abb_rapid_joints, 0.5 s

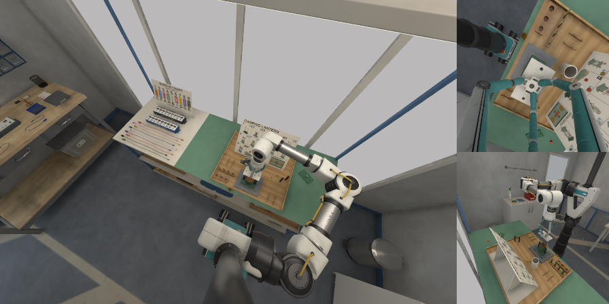R joints 90 24 -90 103 -90 90 -100, 417 28 226, -1 0 -100, 100 -1 -1, 30, tips 0 -28 199, 16 10 198, -15 10 197. Torso joints 489. Base. Camera 37 22 1136, 43 20 -88, 42 -91 0
MoveAbsJ [90.2,23.6,-90.4,103.3,-89.6,89.6,-99.8], vmax, fine, tool0;
g_MoveTo 30.3;
Set_thumb [0.0,-27.7,199.2];
Set_index [15.8,10.1,197.6];
Set_middle [-15.0,10.2,197.5];
Set_torso [489.2];
Set_base [0.0,0.0,0.0];

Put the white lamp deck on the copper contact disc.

MoveAbsJ [89.5,23.6,-90.8,103.4,-90.4,89.1,-99.8], vmax, fine, tool0;
g_MoveTo 15.2;
Set_thumb [0.0,-3.2,192.1];
Set_index [10.5,-7.1,193.3];
Set_middle [-11.9,-6.8,194.5];
